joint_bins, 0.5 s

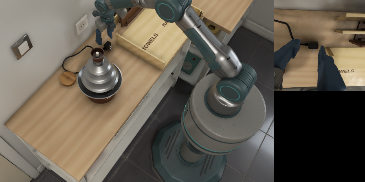R joints 10 52 76 -3 53 -163, 681 -125 78, -2 -4 -100, -42 -91 5, 57. Torso joints 244. Base. Camera 209 717 1329, 15 -44 -89, -90 -42 6

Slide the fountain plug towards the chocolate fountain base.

128 138 129 128 118 129 157 128 128 128 128
